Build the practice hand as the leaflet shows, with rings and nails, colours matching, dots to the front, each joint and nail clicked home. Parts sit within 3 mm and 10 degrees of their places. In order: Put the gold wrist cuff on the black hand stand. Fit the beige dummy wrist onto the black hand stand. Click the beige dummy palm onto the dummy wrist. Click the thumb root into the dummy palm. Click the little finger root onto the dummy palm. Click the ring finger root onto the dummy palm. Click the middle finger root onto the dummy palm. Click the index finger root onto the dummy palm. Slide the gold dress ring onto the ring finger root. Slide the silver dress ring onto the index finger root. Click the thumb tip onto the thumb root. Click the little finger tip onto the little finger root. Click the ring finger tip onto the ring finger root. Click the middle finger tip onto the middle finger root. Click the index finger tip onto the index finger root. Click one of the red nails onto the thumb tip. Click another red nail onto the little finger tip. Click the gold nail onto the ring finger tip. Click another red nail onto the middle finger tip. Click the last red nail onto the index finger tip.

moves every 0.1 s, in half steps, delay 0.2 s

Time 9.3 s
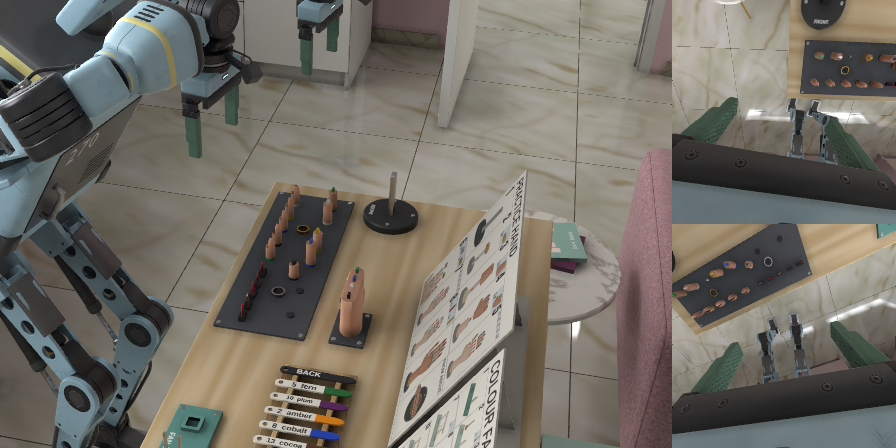C535 R455705602499600500462500408110e406666544 L496711693501600500462500408110e463662763

hold
B502498500
B506493500
B511487500
B517481500
B522475500
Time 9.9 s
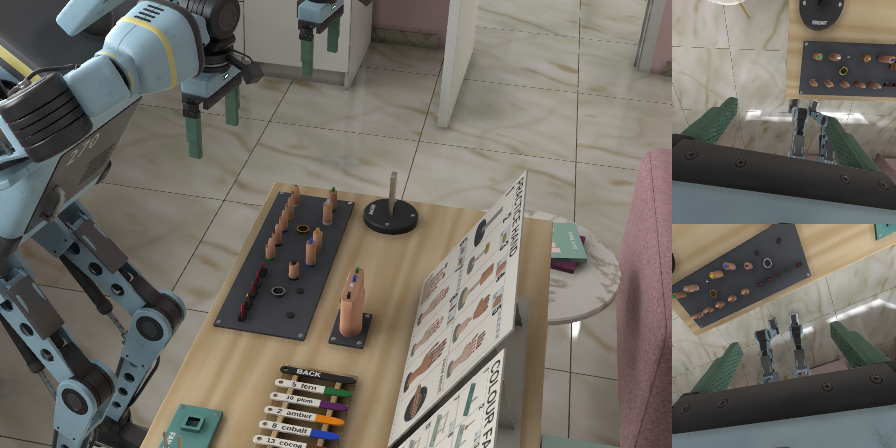C535 R456705599499600500462499408110e407666541 L497711690501600499462500408110e464662760

B526471500
B528468500
B530466500
B530466500
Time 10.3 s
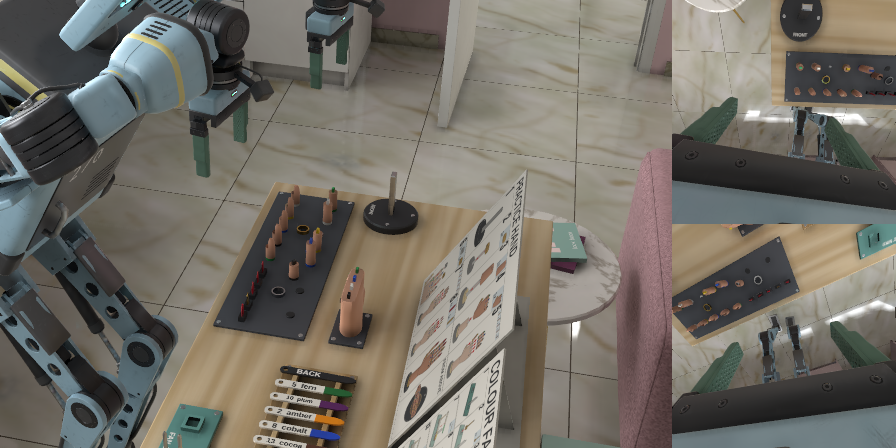C535 R461705583499600500461500408110e412666525 L503711674501600500462500408110e470662744

B529467500
B527469500
B524473500
B520478500
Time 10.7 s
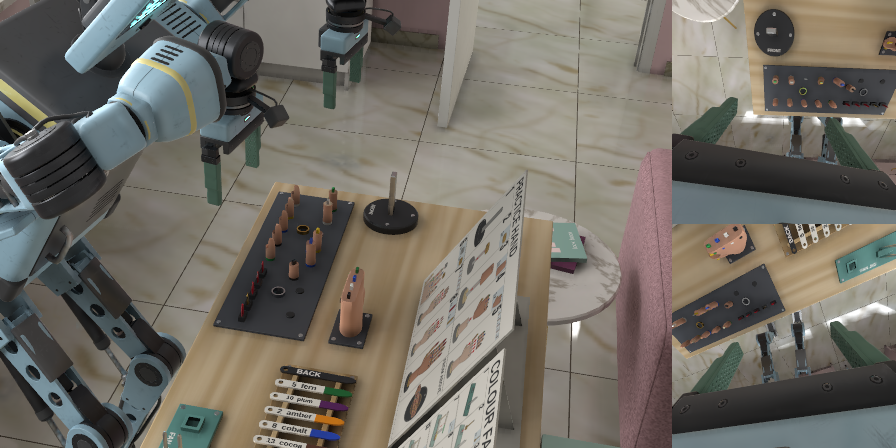C535 R467706564499600500461500408110e418666507 L509711655501600500462500408110e476662725

B515482500
B510488500
hold
hold
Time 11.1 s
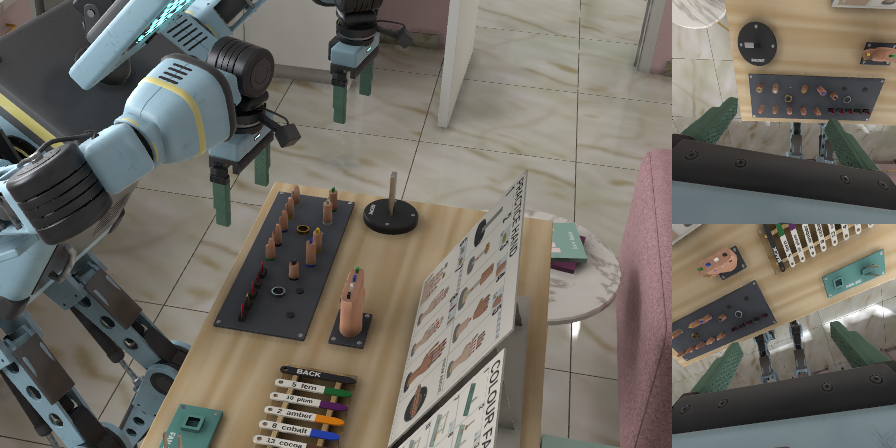C535 R471706554499600500461500408110e422666497 L512711645501600500462500408110e479662715

hold
hold
hold
hold
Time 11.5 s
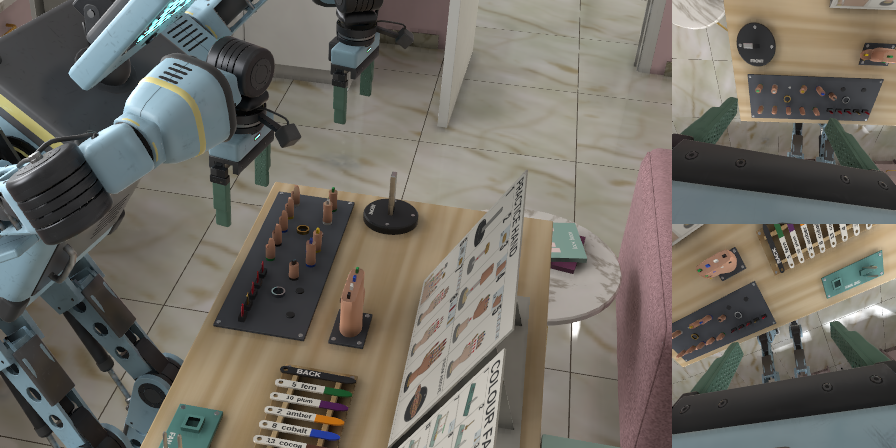C535 R470705555499600500462500408110e422666497 L512711646501600500462500408110e479662715

hold
hold
hold
L501500501
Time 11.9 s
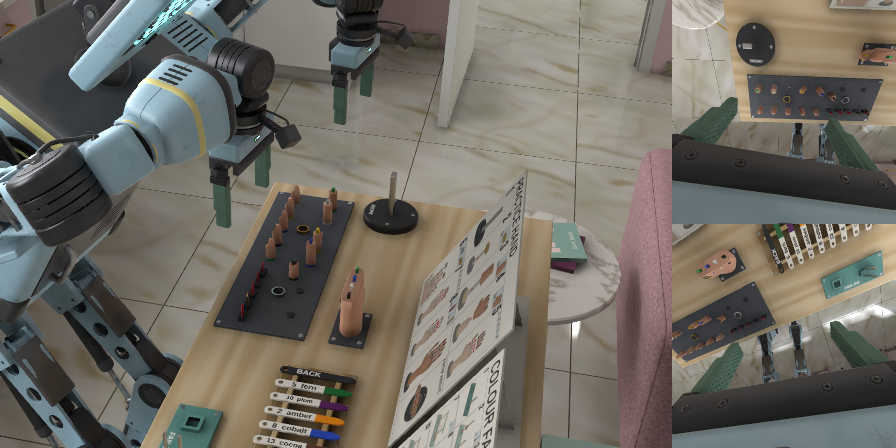C535 R471705554499600500462500408110e422666497 L512711645501600500462500408110e479662715

L503498506500498500500
L503496511500496500500
L504496516500496497500
L505496520500494497500e486496514
L507494524499492499500e481494515
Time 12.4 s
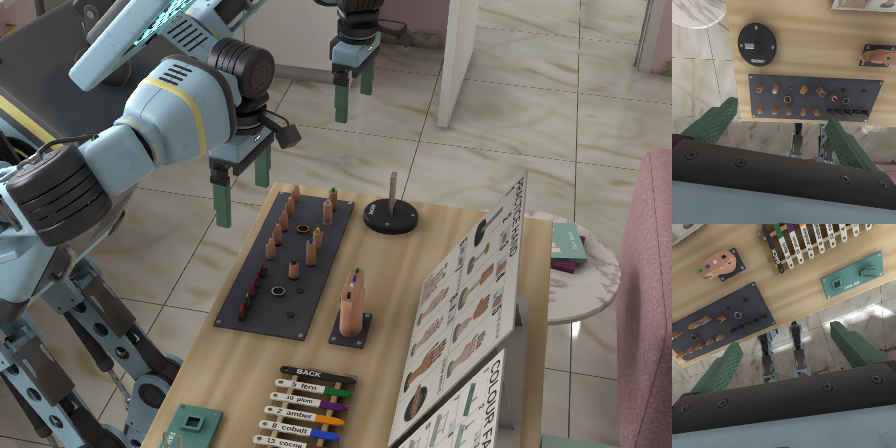C535 R471706554499600500462500408110e422666497 L513710647501600500463500407110e478662717

L505492528499492499500e481498518
L507492533500492497500e481504521
L508492537500490497500e478504524
L506492541499488499500e476504526
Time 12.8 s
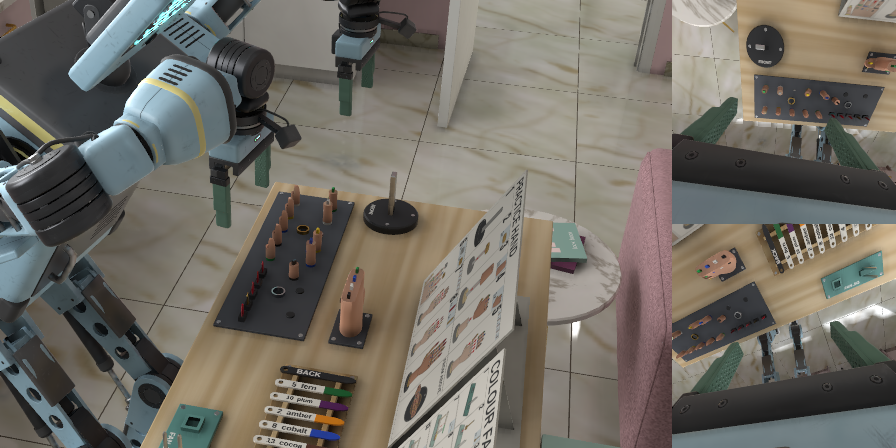C535 R471706554499600500461500408110e422666497 L514709653503600499469500405110e474662721

L505492543497488497500e474506528
L505494545497488497500e473510529
L503496547496488499500e473512529
L502498548496488499500e473516532
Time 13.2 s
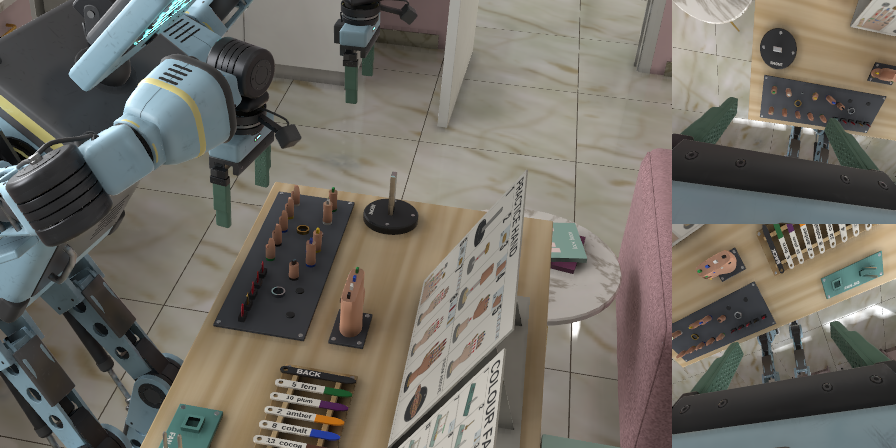C535 R471706554499600500462500408110e422666497 L515707662505600498477499403110e469664727

L501500550496486499500e473520532
L499502548494486500500e473522529
L498504547493488501500e473524529
L498508544491490503500e477528528
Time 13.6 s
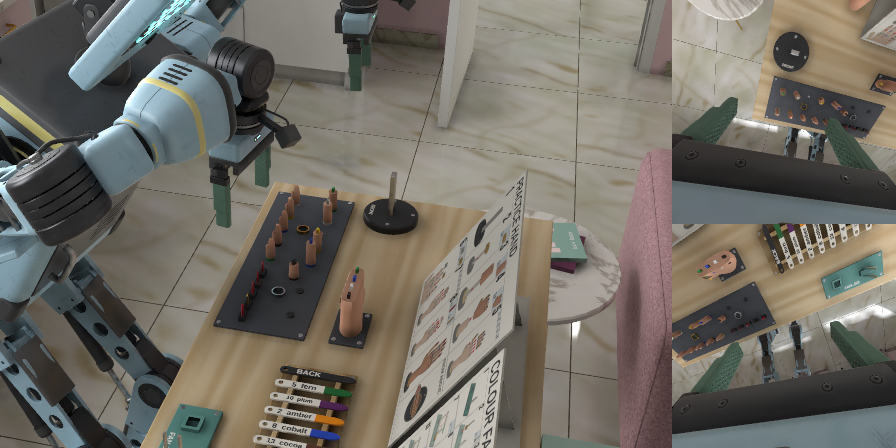C535 R471706554499600500461500408110e422666497 L516707673506600495487495401110e462668734

L496512542491490503500e478534529
L495516538491490503500e481538527
L494518531491492503500e484540524
L494522525490494504500e487540521
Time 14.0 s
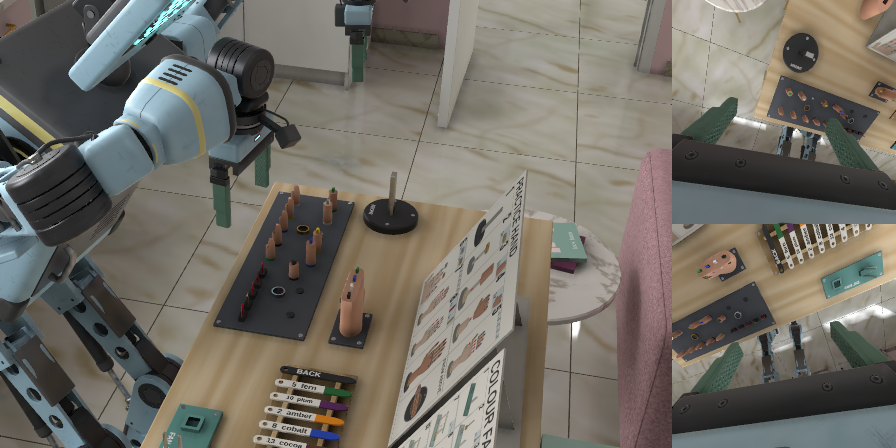C535 R471705554499600500461500408110e422666497 L515709682505599488495488401110e458676741

L497524520490496504500e490540518
L497524514490498504500
L496526507490500507500
L497526500490502507500e507544507
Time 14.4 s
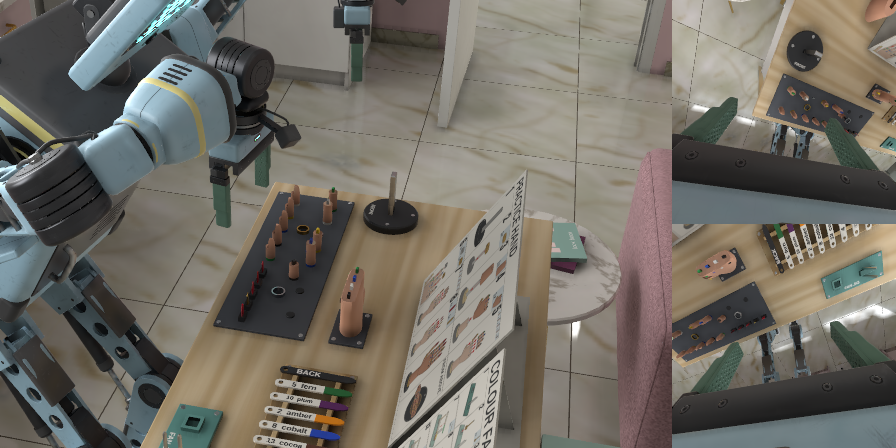C535 R471706554499600500462500408110e422666497 L514714687503598480500480402110e456686745

L499526493490504504500e510544504
L500526486490506504500e517546500
L500524480493508504500e521542496
L502522476493510504500e527536493
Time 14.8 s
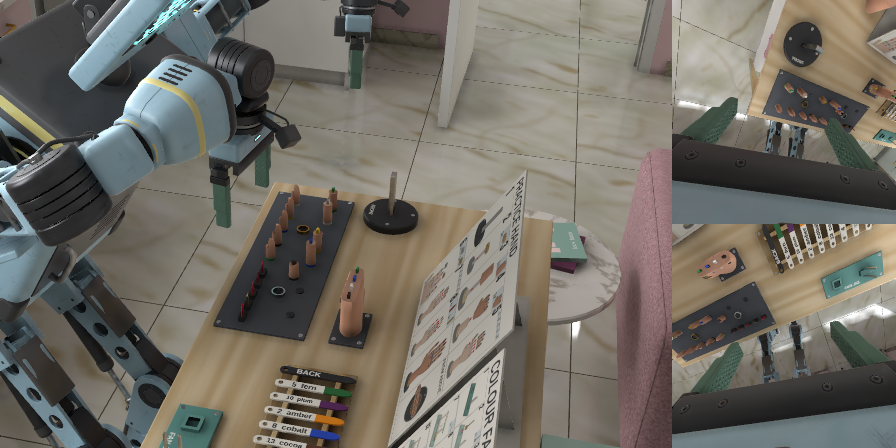C535 R471705554499600500461500408110e422665497 L514720687499596472499472404110e458696746

L502518470494512503500
L502514468497512503500
Re501500501 L502514465497514503500e536526482
L502508462499514501500e536518482
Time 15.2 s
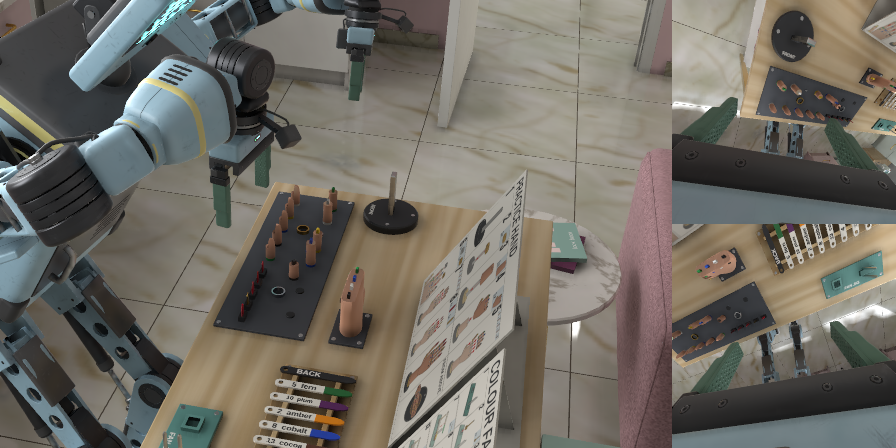C535 R471705554499600500461500408110e422666497 L514724681494595468492468406110e464703744

L502504459500514500500e536510479
L502504459501516499500e539506477
L503500460503516497500e537502475
L501496463506516497500e536496477
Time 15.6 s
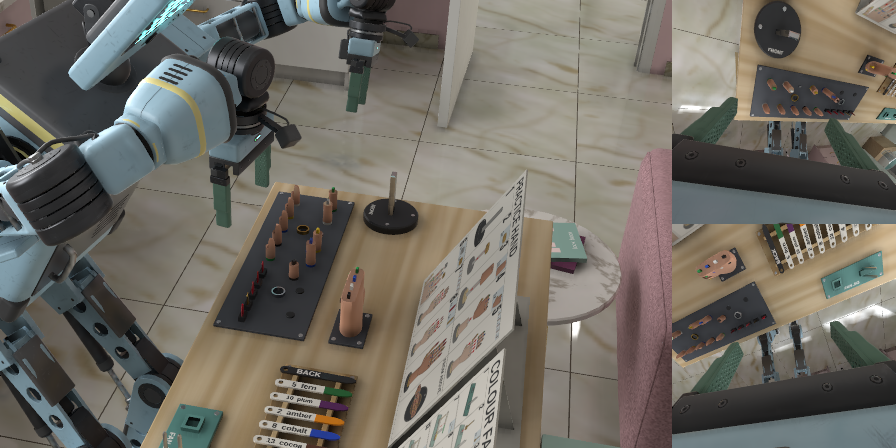C535 R471705554499600500461500408110e422665496 L514726673489594468482467407110e472706739

L501494466506514497500e533490474
L501492466507514496500e532488475
Re500502500 L501492469509514494500e527482476
L500490472509512494500e526478478
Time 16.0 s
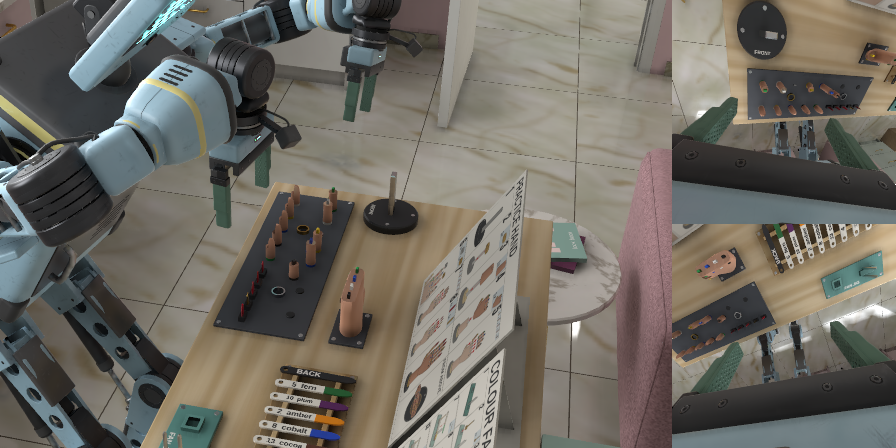C535 R471705554499600500462500408110e422665497 L515725665488596474471471409110e479705733

L500488475509512494500e524478479
L502488479510510493500e522480479
Re500500500 L502488482510510493500e519476479
L500488483510510493500e514474480
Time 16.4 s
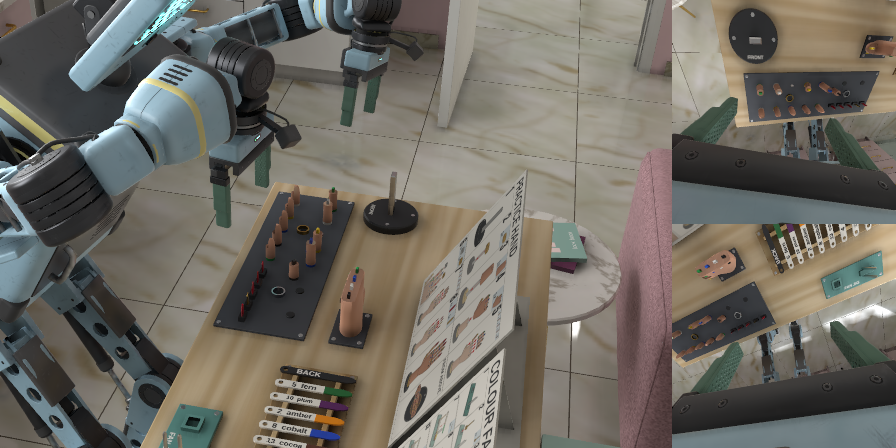C535 R471705554499600500462500408110e422665497 L515723659490598482461479410110e484700728

L500488486509508494500e513478482
L500488489509506494500e512474480
L502490490509504494500e509474483
L502490493509504494500e507476485
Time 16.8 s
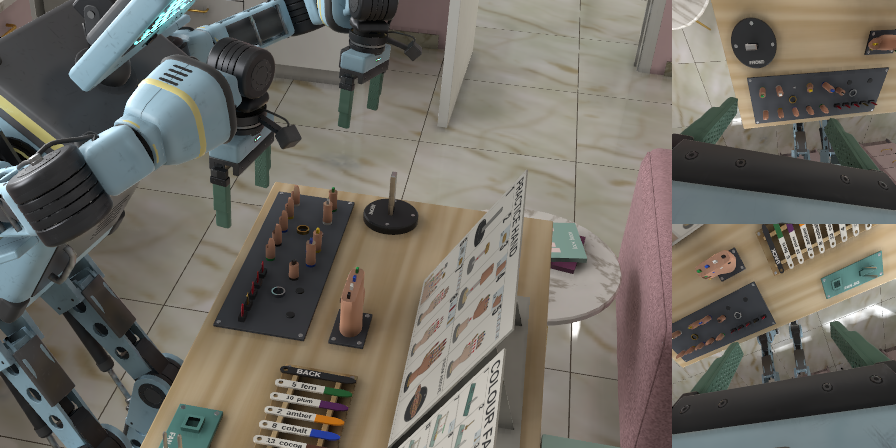C535 R471705554499600500462500408110e422666497 L515720655494599489454488412110e487694724

L500488494509504494500e504480490
L500490494507504496500e504482490
L501492496506504497500e503484492
L501494499506502497500e502486493
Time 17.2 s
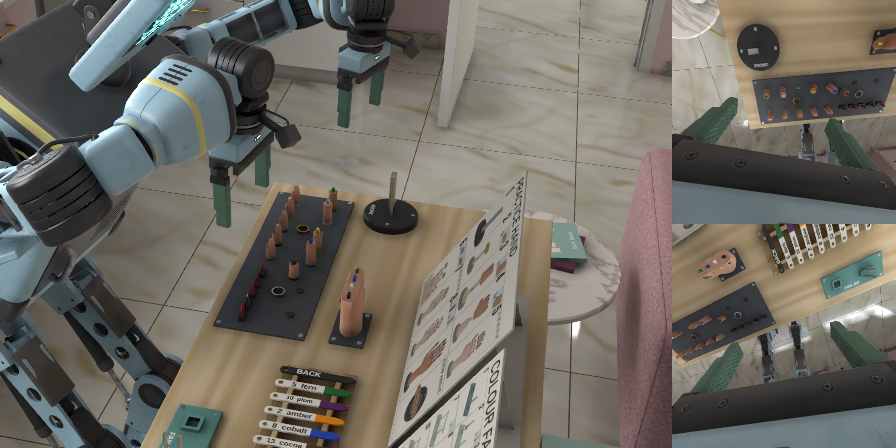C535 R471705554499600500462500408110e422666497 L515718654498600496451496413110e489690721

L500496497
L499498499501500499500
L500498500
hold
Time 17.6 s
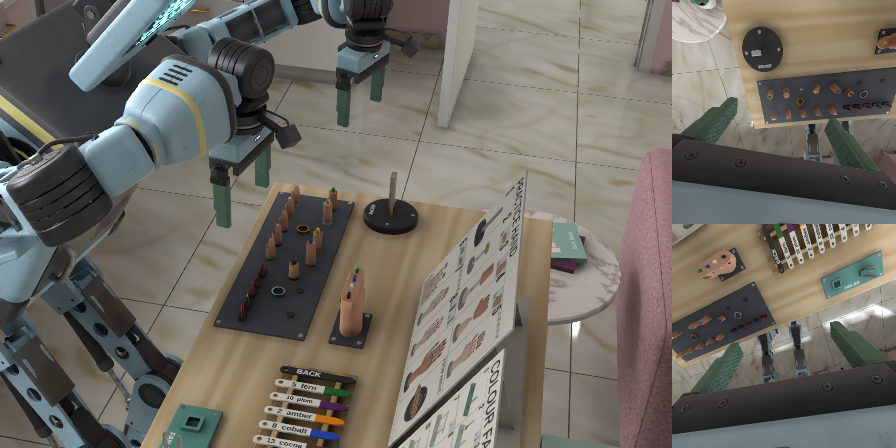C535 R471705554499600500462500408110e422666497 L515717653499600500450499413110e489688720

hold
R499500496 L503502500
R489500480 L518516499500500497500
R479500461 L540532498499500496500
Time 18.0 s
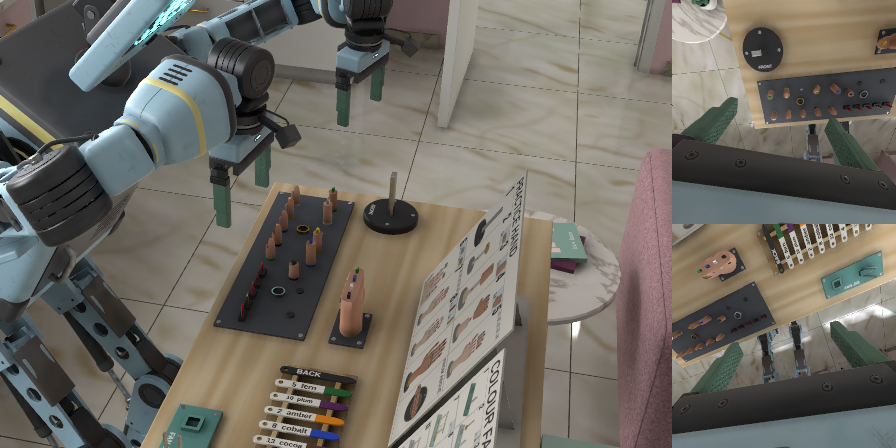C535 R470705554499600500461500408110e422666496 L516716653500600500450500413110e489688720

R471500444 L561548497497500494500
R466500433e447512460 L576558496497500494500
R462500429 L582564496497500494500
R463500430 L579564496496502493464e516516482
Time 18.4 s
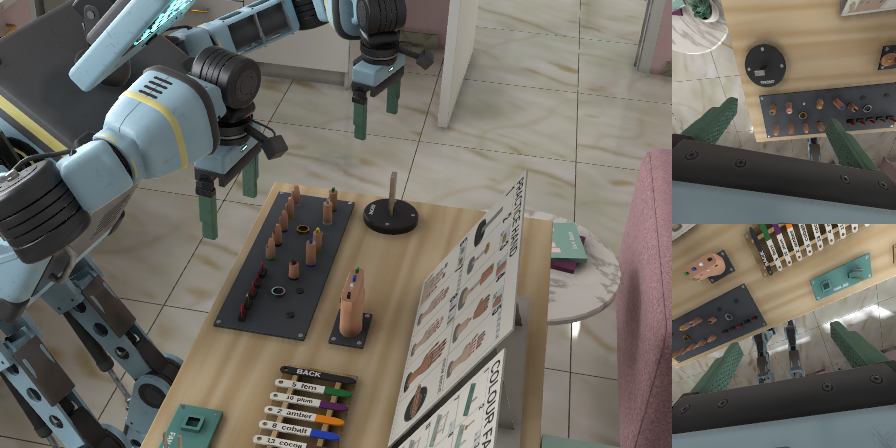C535 R465705543499600500461500408110e413669488 L528726652503600498450500413110e491692719

R463502430 L581564497496500493500e514516483
R463500430 L583564497496500493500e519518476
R464500429 L582564496496500493500
R463500427 L582566496496500493500
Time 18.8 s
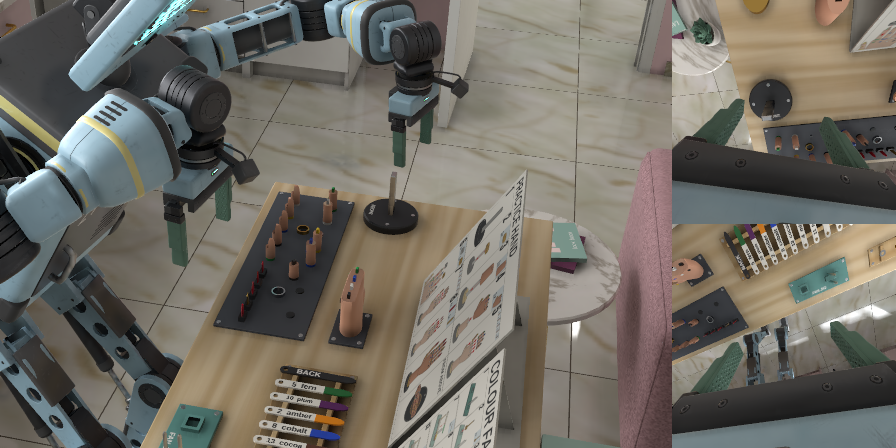C535 R456706527499600500462500408110e400674480 L546740652507600496450500414080e495696714

R462500429 L582564496496500493500
R464500434e445520484 L582562496497500491500
R471500444 L582564496497500491500
R478500457 L582566496496500493500
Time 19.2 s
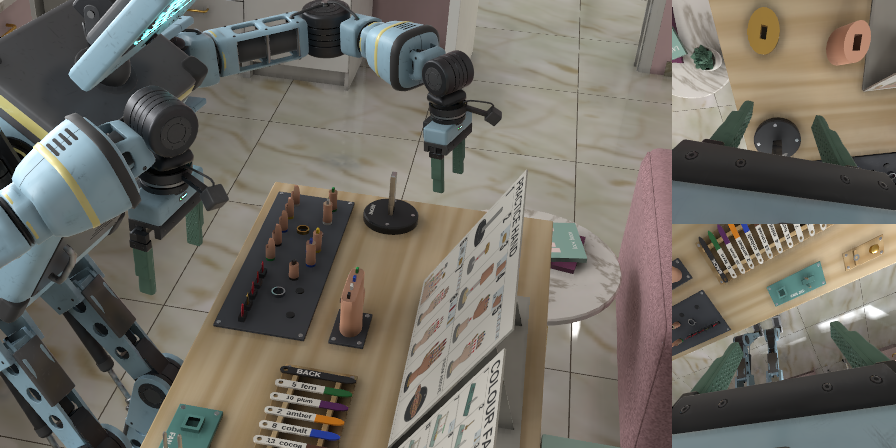C535 R448706512499600500462500408110e387680475 L564754651512599493449500414074e500701706

R489500477 L581562494494500491500e524526441
L578560494496500493500
L564548497497500494500
L544536496497500494500
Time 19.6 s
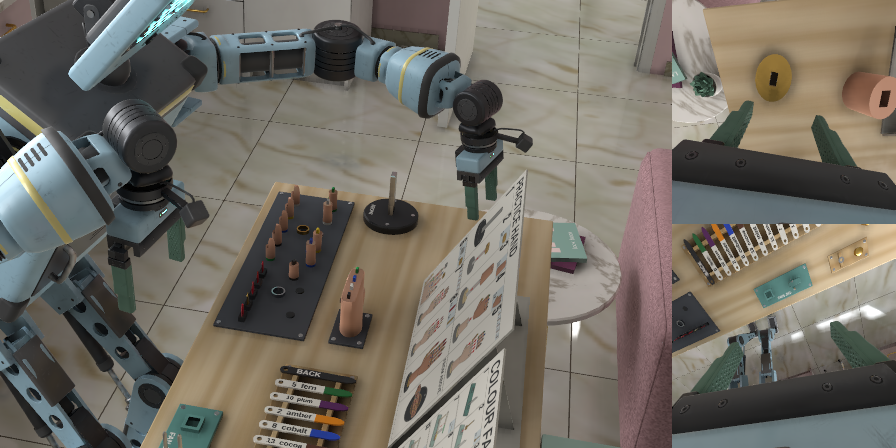C535 R445705506499600500462500408110e382681474 L581768650516598490449500414074e505708692

L523516498
L507504499
hold
hold
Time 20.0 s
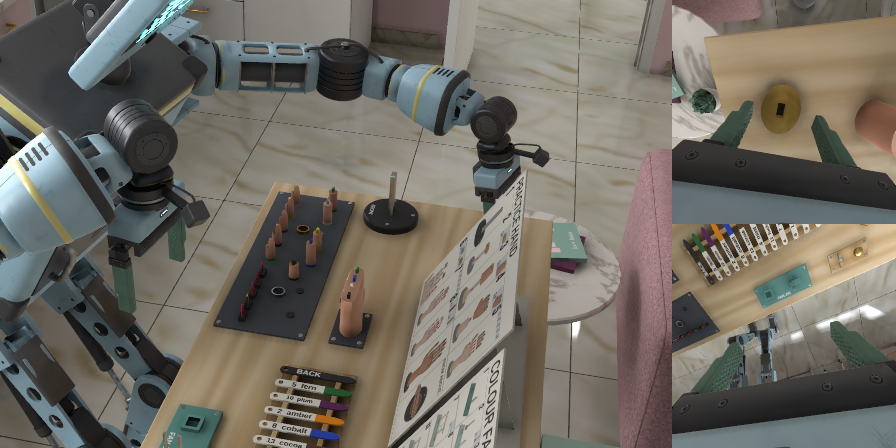C535 R445705506499600500462500408110e382681474 L587773650518598489449500414074e507711686

L503514503500498500500
L504528504500496500500
L501530501
L500520500
L500510500
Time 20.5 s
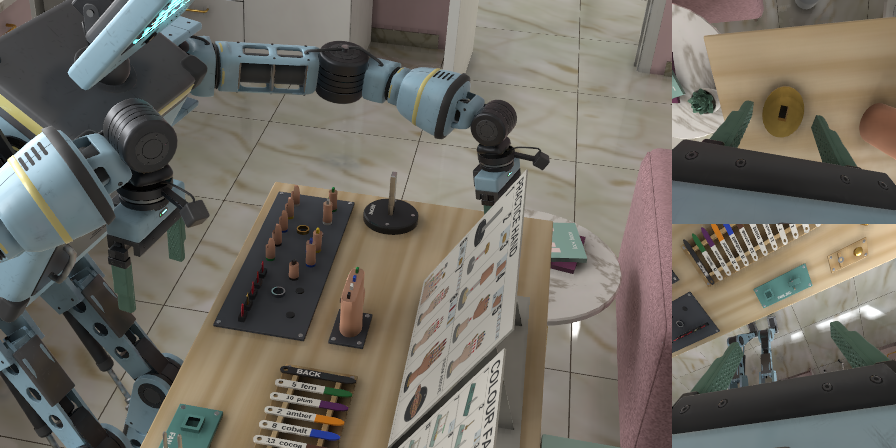C535 R445705506499600500462500408110e382681474 L588777651518598490451500413074e507713684

hold
L500500500
L500500500500500500460
L500500500500500500460
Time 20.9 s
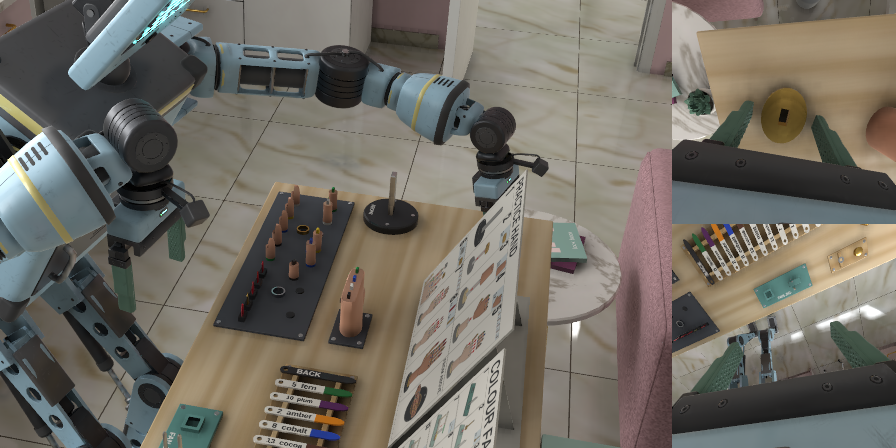C535 R445705506499600500462500408110e382681474 L588779651519598490451500413074e507714684

L500500500500500500460
L500500500500500500460
L500500500500500500490
L500500500500500500490
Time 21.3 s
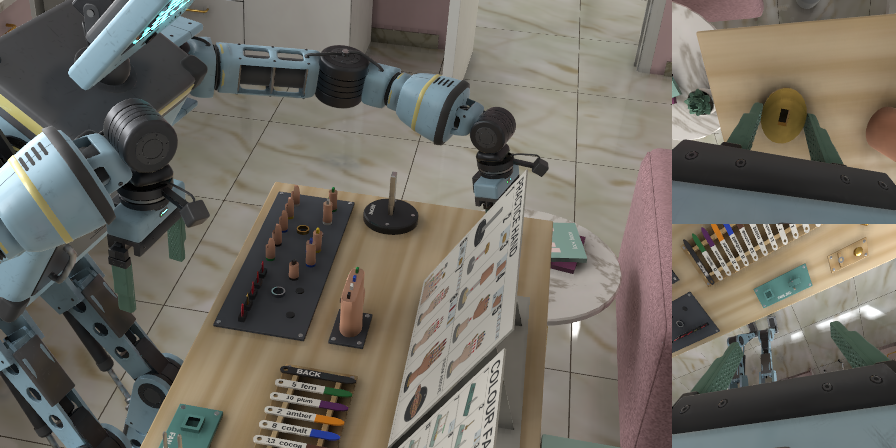C535 R445705506499600500462500408110e382681474 L588779651519598490451500413052e507714684

L500500500500500500490
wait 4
L496482501
L493468501
L491468503500504500500
L486482505501512501500
L474482505500520500500
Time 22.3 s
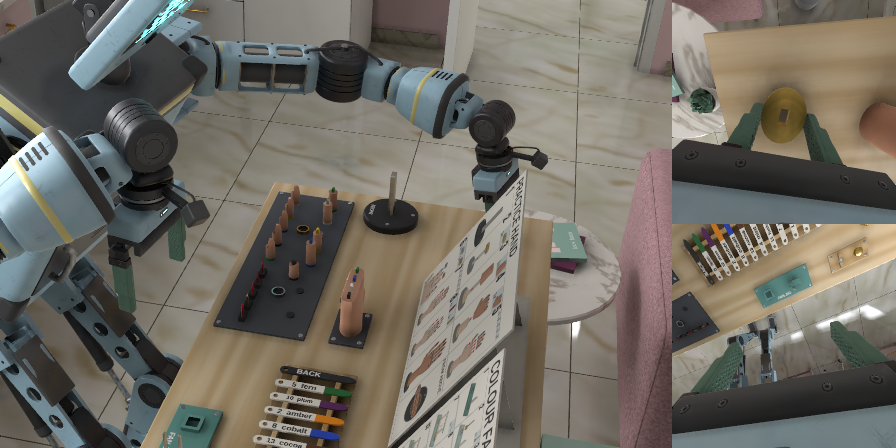C535 R445705506499600500462500408110e382681474 L586774651518598490450500414052e506712687

L465476507500526500500e485480554
L455468511500532500500
L446466510499536501500
L446466510499536501500
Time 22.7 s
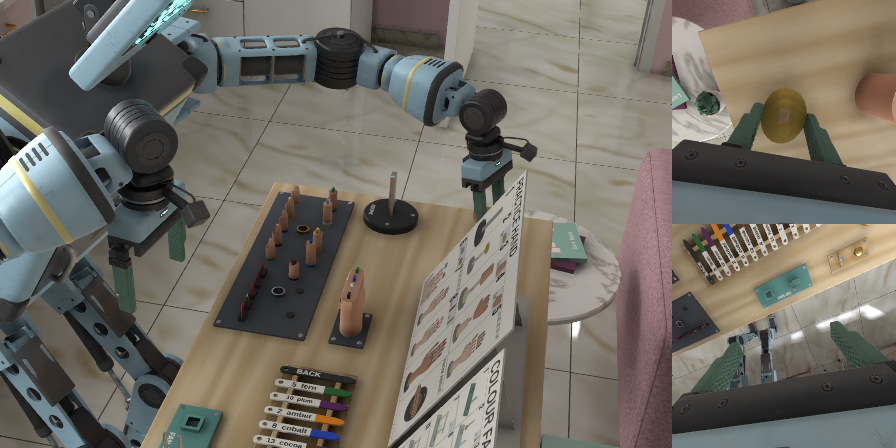C535 R445706506499600500462500408110e383682474 L579769652517598487434501425052e503708698

L446466510500536503500
L446466510501538501500
L446466510500538500500
L445466512499536501500
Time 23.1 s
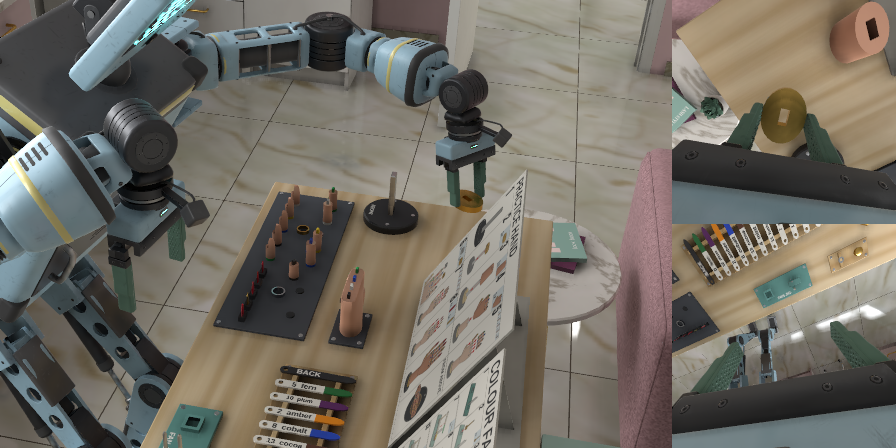C535 R445705506499600500462500408110e383682474 L567761655512598483416501446052e498706709

L445466512499536501500
L446466510500536500500e477484534
L446466510501538501500
L445464512501538501500
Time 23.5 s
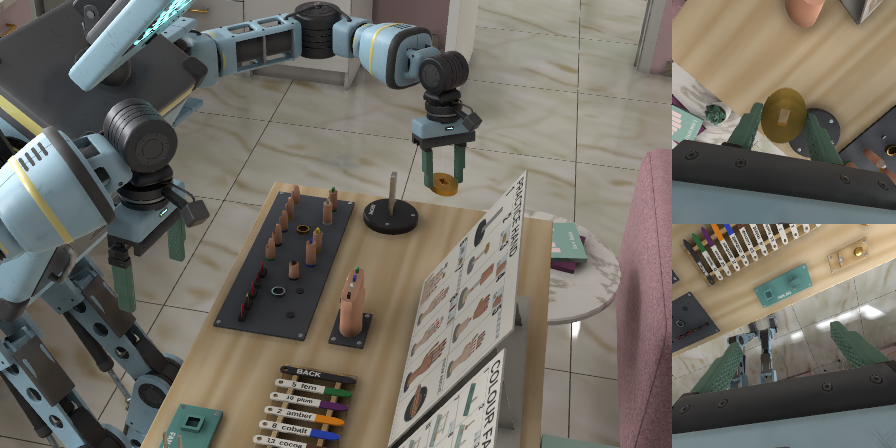C535 R445705506499600500462500408110e382681474 L555754657507598480404501472052e493703718

L445468512499536501500
L447466512499536501500
L450470512501534501500
L462476509500532500500
